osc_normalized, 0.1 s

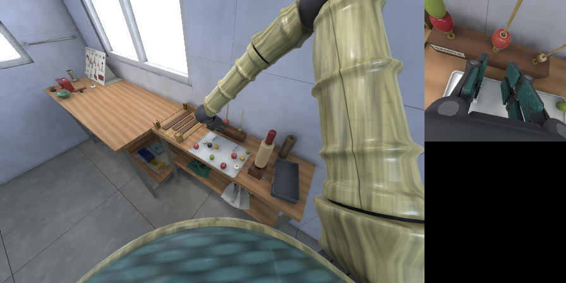R 775 -124 95, 48 -43 -76, -67 -75 0, 33. Head -6 46. Camera 131 -8 642, 69 -7 -72, -10 -99 0

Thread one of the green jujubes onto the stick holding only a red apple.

[-0.131, 0.059, -0.011, 0.000, 0.000, 0.000, 0.40, 0.000, 0.000]
